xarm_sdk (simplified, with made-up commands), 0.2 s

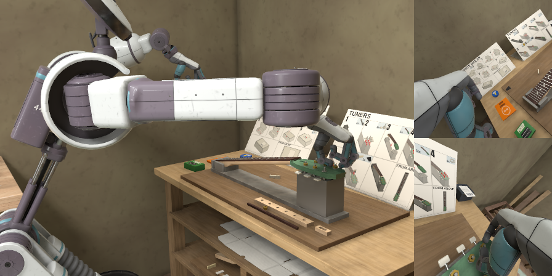R 769 -240 168, -1 -1 -100, 61 -79 0, 4, tips 24 41 133, 26 75 136, 9 55 80. L 562 517 351, 0 0 -100, -100 0 0, 42, tips 22 -16 147, 21 -101 148, 9 -55 93. Base. Camera -19 -1274 566, 33 92 -23, 94 -35 -4
right.set_servo_cartesian([768.9, -240.1, 168.3, 179.9, 0.6, 37.9])
right.set_gripper_position(27)
right.move_thumb(24.1, 40.8, 133.1)
right.move_index(26.4, 75.2, 135.9)
right.move_middle(9.0, 54.7, 79.6)
left.set_servo_cartesian([561.8, 517.4, 351.2, -179.7, -0.2, -89.9])
left.set_gripper_position(297)
left.move_thumb(21.8, -15.6, 146.8)
left.move_index(21.5, -100.6, 148.4)
left.move_middle(8.9, -54.6, 92.8)
base.move(0.0, 0.0, 0.0)

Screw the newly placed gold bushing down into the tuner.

right.set_servo_cartesian([769.6, -241.2, 168.3, 180.2, 0.1, 57.4])
right.set_gripper_position(29)
right.move_thumb(23.9, 40.3, 133.1)
right.move_index(25.9, 75.5, 135.9)
right.move_middle(9.0, 53.7, 88.6)
left.set_servo_cartesian([561.6, 517.1, 351.5, -179.7, -0.2, -89.9])
left.move_thumb(20.9, -16.4, 146.6)
left.move_index(21.4, -100.5, 148.4)
left.move_middle(8.9, -54.6, 92.3)
base.move(0.0, -0.1, 0.0)
